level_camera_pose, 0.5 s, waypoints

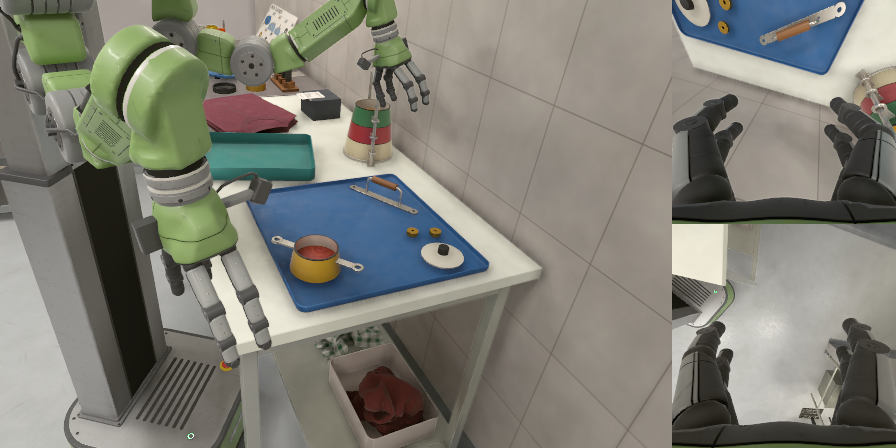R -112 374 398, 14 99 -2, 59 -10 -80, 126, tips 18 -74 147, 18 74 147, -18 74 147, -18 -74 147. L 183 350 1123, 37 93 -3, -50 23 83, 103, tips 18 59 147, 18 -60 147, -18 -59 146, -18 60 146. Base. Camera 602, 3 53 84, 100 -6 0
R472593349514599498559490420126t500500500i500500500m500500500r500500500 L546588531537593497450523583103t500500500i500500500m500500500r500500500 B500500500

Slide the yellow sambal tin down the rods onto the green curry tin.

L532601482538592493461522589103
